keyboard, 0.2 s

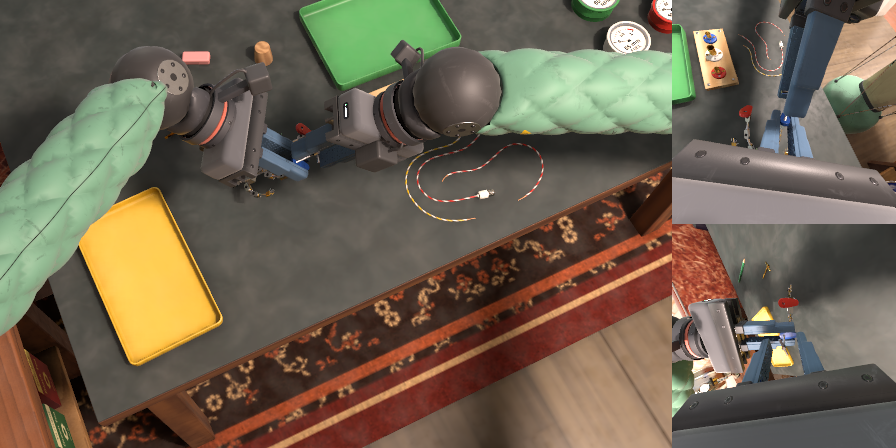R -24 822 458, -70 71 6, 71 69 12, 35. L -47 852 459, 71 71 -6, -8 0 -100, 12. Camera 964, 0 91 41, 100 0 0

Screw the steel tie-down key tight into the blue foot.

R> d1 i15 q15 l1 L> x11
